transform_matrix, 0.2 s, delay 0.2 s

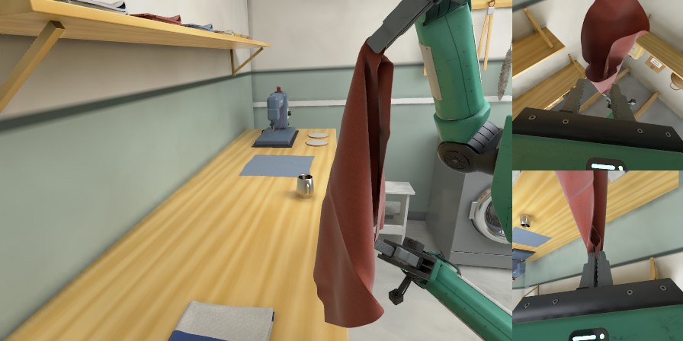R 576 -155 537, 19 -70 -69, 96 26 0, 2. L 435 -208 148, 79 -1 61, -6 99 9, 40. Camera 928 113 522, -48 -81 -34, -85 53 -5
right matrix: -0.180 0.964 0.194 0.576 0.668 0.264 -0.695 -0.155 -0.722 0.004 -0.692 0.537; gripper: 0.002
left matrix: 0.607 -0.058 0.793 0.435 0.103 0.995 -0.006 -0.208 -0.788 0.085 0.609 0.148; gripper: 0.040

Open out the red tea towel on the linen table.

right matrix: -0.179 0.965 0.193 0.576 0.668 0.264 -0.696 -0.155 -0.722 0.004 -0.692 0.537; gripper: 0.000
